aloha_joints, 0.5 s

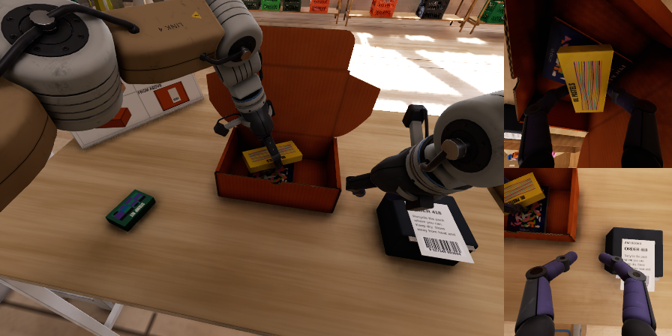R joints 138 16 -109 129 -70 2 -68, 401 -152 136, 50 -1 -87, -1 -100 0, 33, tips 0 -25 146, 0 25 146. L joints 109 -6 -113 43 -64 31 -4, 549 34 71, 15 -29 -95, 88 47 0, 53, tips 0 35 146, 0 -35 146. Torso joints 413. Base. Head 9 44. Camera 112 12 446, 71 11 -70, 15 -99 0
[1.897, -0.112, -1.965, 0.744, -1.112, 0.548, -0.069, 0.42, 0.000, 0.035, 0.146, 0.000, -0.035, 0.146, 2.402, 0.273, -1.911, 2.258, -1.216, 0.027, -1.190, 0.26, 0.000, -0.025, 0.146, 0.000, 0.025, 0.146, 0.413, 0.000, 0.000, 0.000, 0.151, 0.765]

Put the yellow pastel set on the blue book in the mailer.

[1.817, -0.089, -1.952, 0.778, -1.062, 0.464, -0.062, 0.30, 0.000, 0.022, 0.143, 0.000, -0.017, 0.143, 2.402, 0.272, -1.910, 2.259, -1.217, 0.027, -1.189, 0.27, 0.000, -0.026, 0.146, 0.000, 0.025, 0.146, 0.413, 0.000, 0.000, 0.000, 0.151, 0.765]
